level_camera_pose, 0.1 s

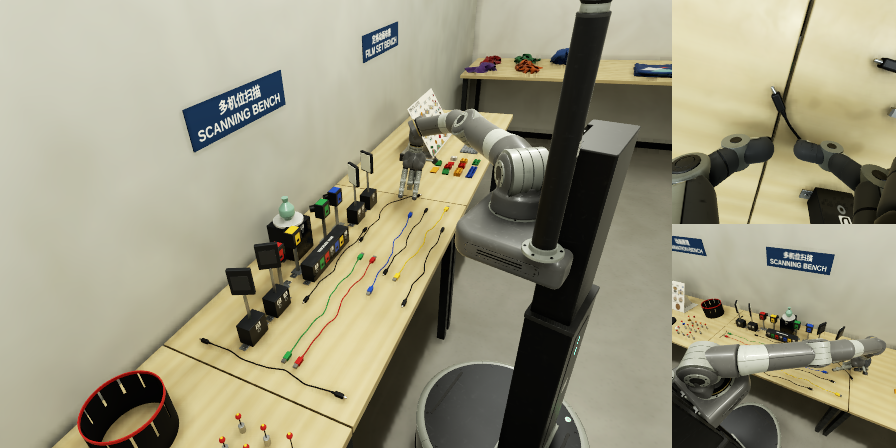R 270 899 1739, -11 99 1, -27 -1 -96, 19, tips 0 -22 158, 30 125 157, 0 20 160, -30 124 158. Base. Camera 956, -4 52 85, 100 8 0
R567725685489599501473499404019t500500500i500500500m500500500r500500500 B500500500

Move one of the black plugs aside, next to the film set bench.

R567723685489599501473498404012t500501499i500499501m500496498
